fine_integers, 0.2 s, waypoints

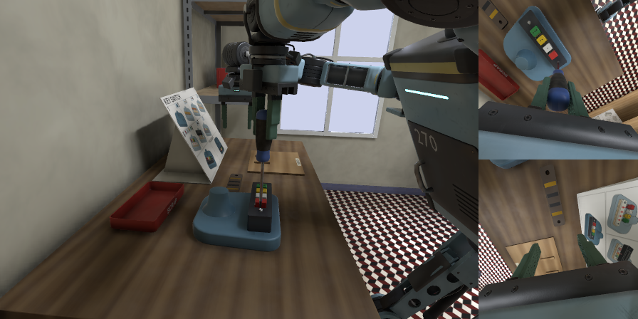R 575 -257 183, -1 0 -100, 100 0 -1, 66. L 487 93 244, 0 -1 -100, -64 76 0, 29. Base. Camera 487 644 364, 8 -95 -31, -100 -9 2
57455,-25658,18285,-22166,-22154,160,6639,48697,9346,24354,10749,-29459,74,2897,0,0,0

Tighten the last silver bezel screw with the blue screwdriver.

57414,-25635,18314,-22246,-22179,129,6639,48795,9369,24330,17456,-26061,99,0,-26,-25,1
